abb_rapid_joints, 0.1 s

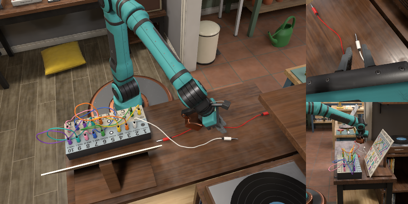R joints -38 0 112 36 48 112, 527 480 885, 4 58 -81, 100 -8 0, 25. Camera 1148 280 1726, -67 -7 -74, -5 100 -6
MoveAbsJ [-37.5,0.2,112.0,35.9,48.0,112.1], vmax, fine, tool0;
g_MoveTo 25.5;

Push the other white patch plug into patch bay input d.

MoveAbsJ [-37.8,1.0,112.8,37.3,46.7,110.4], vmax, fine, tool0;
